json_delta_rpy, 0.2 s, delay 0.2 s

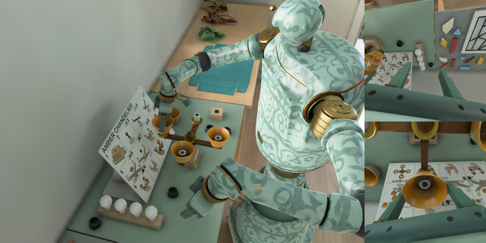R 527 -137 199, 19 -4 -98, 17 99 0, 91. L 481 365 325, 35 -33 -88, 68 73 -1, 62. Base. Camera 556 850 1047, -8 -75 -66, -99 13 -3

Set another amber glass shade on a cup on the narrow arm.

{"right": {"position": {"x": -0.8, "y": -0.4, "z": -4.1}, "grip": 0.74}}
